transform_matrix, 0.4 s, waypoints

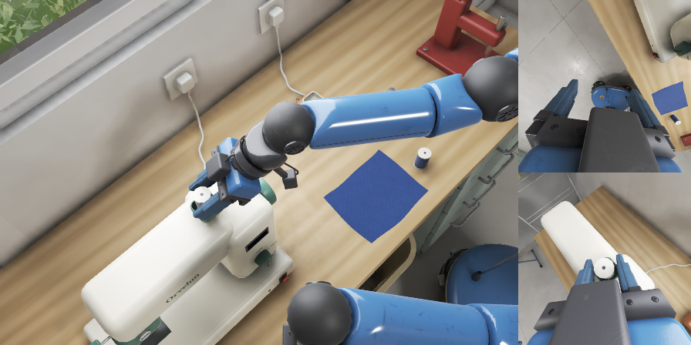R 874 -20 327, 69 17 -71, 24 -97 0, 42. L 684 215 272, 0 0 -100, 0 -100 0, 94. Camera 706 362 1090, 8 -49 -87, -100 -3 -7
right matrix: 0.687 0.238 0.686 0.874 0.171 -0.971 0.166 -0.020 0.706 0.003 -0.708 0.327; gripper: 0.042
left matrix: 1.000 0.000 0.001 0.684 0.000 -1.000 0.000 0.215 0.001 0.000 -1.000 0.272; gripper: 0.094

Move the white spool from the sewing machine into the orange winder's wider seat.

right matrix: 0.686 0.238 0.688 0.874 0.170 -0.971 0.166 -0.020 0.708 0.003 -0.707 0.333; gripper: 0.024
